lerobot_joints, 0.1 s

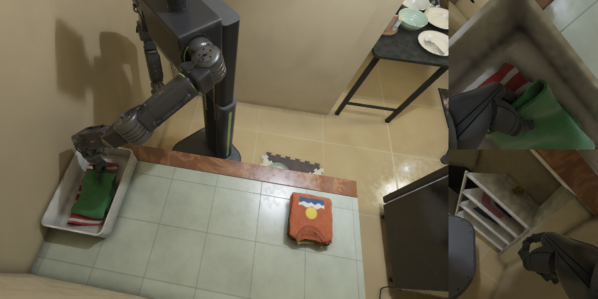R joints -7 40 -69 70 -98 -13 128, 181 -208 643, 0 0 -100, 74 67 0, 0, tips 28 66 79, 24 92 102, 4 34 54, -9 31 50, -19 31 46. L joints 77 7 -120 59 71 -63 -66, 591 125 915, 56 63 -53, 36 39 85, 9, tips 14 -28 106, 17 -50 106, 4 -49 106, -10 -57 102, -25 -78 91. Torso joints 876. Base. Camera 395 719 1909, -29 -36 -89, -81 58 2
{"right_j1.pos": -6.9, "right_j2.pos": 40.1, "right_j3.pos": -68.5, "right_j4.pos": 70.0, "right_j5.pos": -98.1, "right_j6.pos": -12.7, "right_j7.pos": 128.1, "right_grip.pos": 0, "right_thumb_x.pos": 27.9, "right_thumb_y.pos": 65.8, "right_thumb_z.pos": 79.2, "right_index_x.pos": 24.1, "right_index_y.pos": 92.4, "right_index_z.pos": 101.9, "right_middle_x.pos": 4.5, "right_middle_y.pos": 33.7, "right_middle_z.pos": 54.0, "right_ring_x.pos": -8.5, "right_ring_y.pos": 31.4, "right_ring_z.pos": 49.7, "right_little_x.pos": -18.8, "right_little_y.pos": 31.2, "right_little_z.pos": 45.6, "left_j1.pos": 76.5, "left_j2.pos": 7.2, "left_j3.pos": -119.6, "left_j4.pos": 58.6, "left_j5.pos": 71.3, "left_j6.pos": -63.2, "left_j7.pos": -66.4, "left_grip.pos": 11, "left_thumb_x.pos": 14.1, "left_thumb_y.pos": -27.8, "left_thumb_z.pos": 105.7, "left_index_x.pos": 17.4, "left_index_y.pos": -50.2, "left_index_z.pos": 106.3, "left_middle_x.pos": 3.7, "left_middle_y.pos": -48.6, "left_middle_z.pos": 106.1, "left_ring_x.pos": -10.3, "left_ring_y.pos": -56.9, "left_ring_z.pos": 102.3, "left_little_x.pos": -25.0, "left_little_y.pos": -78.5, "left_little_z.pos": 90.6, "t1.pos": 876.2, "forward.pos": 0.0, "left.pos": 0.0, "turn_left.pos": 0.0}

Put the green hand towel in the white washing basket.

{"right_j1.pos": -6.9, "right_j2.pos": 40.1, "right_j3.pos": -68.5, "right_j4.pos": 70.0, "right_j5.pos": -98.1, "right_j6.pos": -12.7, "right_j7.pos": 128.1, "right_grip.pos": 0, "right_thumb_x.pos": 27.5, "right_thumb_y.pos": 66.3, "right_thumb_z.pos": 79.5, "right_index_x.pos": 24.0, "right_index_y.pos": 91.9, "right_index_z.pos": 101.9, "right_middle_x.pos": 4.4, "right_middle_y.pos": 33.7, "right_middle_z.pos": 54.0, "right_ring_x.pos": -8.6, "right_ring_y.pos": 31.5, "right_ring_z.pos": 49.6, "right_little_x.pos": -18.6, "right_little_y.pos": 31.2, "right_little_z.pos": 45.6, "left_j1.pos": 76.6, "left_j2.pos": 8.0, "left_j3.pos": -119.2, "left_j4.pos": 59.8, "left_j5.pos": 71.7, "left_j6.pos": -62.5, "left_j7.pos": -67.6, "left_grip.pos": 0, "left_thumb_x.pos": 14.5, "left_thumb_y.pos": -35.8, "left_thumb_z.pos": 103.2, "left_index_x.pos": 17.2, "left_index_y.pos": -45.9, "left_index_z.pos": 105.1, "left_middle_x.pos": 3.8, "left_middle_y.pos": -45.3, "left_middle_z.pos": 104.7, "left_ring_x.pos": -10.3, "left_ring_y.pos": -56.6, "left_ring_z.pos": 102.3, "left_little_x.pos": -25.0, "left_little_y.pos": -78.4, "left_little_z.pos": 90.8, "t1.pos": 876.2, "forward.pos": 0.1, "left.pos": -0.1, "turn_left.pos": 0.0}
